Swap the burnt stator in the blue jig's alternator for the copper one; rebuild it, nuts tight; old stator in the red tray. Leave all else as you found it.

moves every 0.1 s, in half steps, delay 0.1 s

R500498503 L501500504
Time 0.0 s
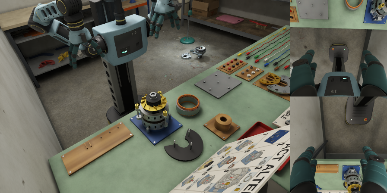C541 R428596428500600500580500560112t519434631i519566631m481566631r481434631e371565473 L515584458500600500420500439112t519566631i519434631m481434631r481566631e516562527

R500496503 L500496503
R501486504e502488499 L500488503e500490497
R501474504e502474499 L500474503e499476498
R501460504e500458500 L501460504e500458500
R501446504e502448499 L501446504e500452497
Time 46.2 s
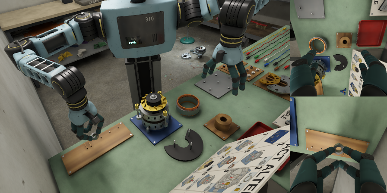C541 R439632349500600501427501432016t518484629i519516630m481505626r481496625e382575401 L553599376500600500558500419108t519562631i519438632m481438632r481562631e601540434

R485590497 L359512520e431462437
R494566499t500527485i499458468m500470476r500529476 L353512522e419460434
R500540503t500510497i500483493m500488494r500511494 L350512522
Rt500499500i500501500m500501500r500499500 L350512522
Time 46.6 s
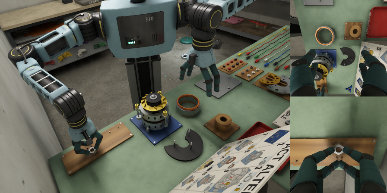C541 R436646348500600501419500441017t518484629i519517630m481505626r481496625e383579401 L532601378501600500558499419108t519562631i519438632m481438632r481562631e589534424

R501506502t500497500i500503500m500503500r500497500 L357512521
R501496502t500496500i500504500m500504500r500495501 L369512520
R501468502t500493501i500506500m500512503r500486504 L391510516500498503500
R504432502t500493501m500514504r500481505 L414508513
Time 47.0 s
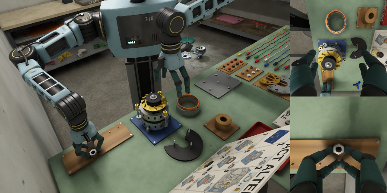C541 R436647348500600500419500441025t518479630i519521631m481509626r481492626e383579401 L509603380501600500558499419108t519562631i519438632m481438632r481562631e574531414

R515394506t500497501m500513504 L445504510
R529368511t500504500i500496500m500503502r500497502 L470502508
R541358514i500496500
R549362515t500505500i500496500m500497501
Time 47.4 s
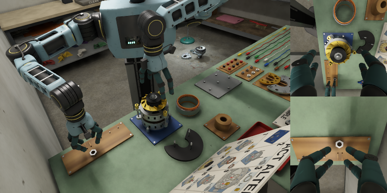C541 R438631348500600500419500441030t518477631i519523631m481521630r481478630e383574401 L500604381501600500559500419108t519562631i519438632m481438632r481562631e568531412

R547384515t500503499i500495499m500496499r500504499
R537410512t500515495i500476491m500477491r500523491
R523442510t500506499i500491498m500491498r500509498
R513468507t500514494i500480490m500479490r500521490
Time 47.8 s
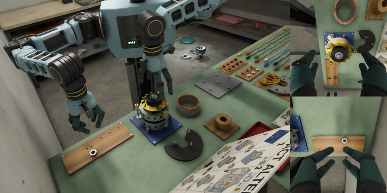C541 R445613350500600500419500441005t518487628i519509627m481508627r481491627e386569398 L500604381500600500559500419108t519562631i519438632m481438632r481562631e568531412

R506484505t500493503i500512504m500512504r500489504
Ri500513505
Rm500512504
Rr500494502
